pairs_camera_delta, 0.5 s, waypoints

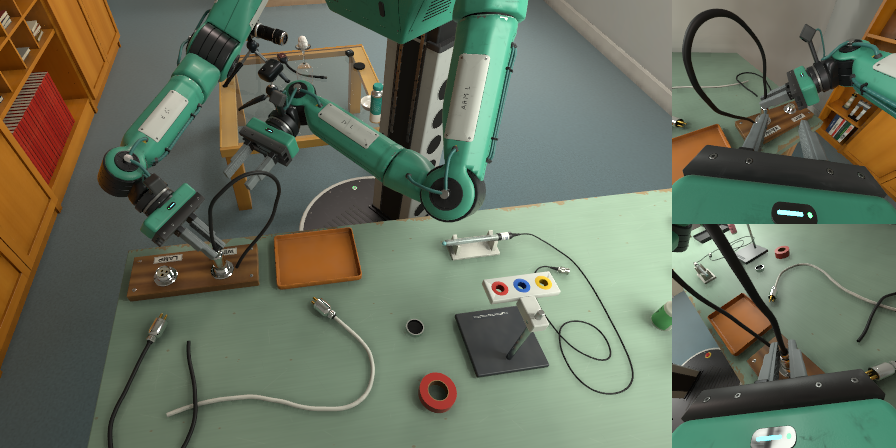R -228 46 805, 72 66 21, -46 68 -56, 14. L -188 -93 847, -55 78 -30, -82 -45 35, 46. Camera 731, 0 -65 -76

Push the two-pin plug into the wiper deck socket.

R: position x=+0 y=+11 z=+14 rotation rx=+0.4 ry=-0.1 rz=+0.2 grip=-14 | L: position x=+0 y=+0 z=+0 grip=+1
